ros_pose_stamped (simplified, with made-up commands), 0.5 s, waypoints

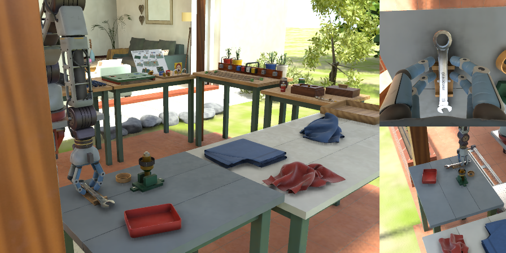R 584 -14 24, 0 0 -100, 1 100 0, 29, tips 18 -23 147, 18 22 147, -18 22 147, -18 -22 147. Camera 1692 -491 590, -73 62 -29, 65 76 0
pose: {position: {x: 0.5845, y: -0.0139, z: 0.0238}, orientation: {x: 0.004, y: 1.000, z: -0.002, w: 0.002}}
gripper: {position: 0.0290}
thumb: {thumb_x: 0.0184, thumb_y: -0.0225, thumb_z: 0.1467}
index: {index_x: 0.0184, index_y: 0.0225, index_z: 0.1467}
middle: {middle_x: -0.0184, middle_y: 0.0225, middle_z: 0.1467}
ring: {ring_x: -0.0184, ring_y: -0.0224, ring_z: 0.1467}

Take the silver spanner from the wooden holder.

pose: {position: {x: 0.5841, y: -0.0138, z: 0.0236}, orientation: {x: 0.000, y: 1.000, z: 0.000, w: 0.000}}
gripper: {position: 0.0165}
thumb: {thumb_x: 0.0184, thumb_y: -0.0153, thumb_z: 0.1467}
index: {index_x: 0.0184, index_y: 0.0157, index_z: 0.1467}
middle: {middle_x: -0.0184, middle_y: 0.0157, middle_z: 0.1467}
ring: {ring_x: -0.0184, ring_y: -0.0156, ring_z: 0.1467}
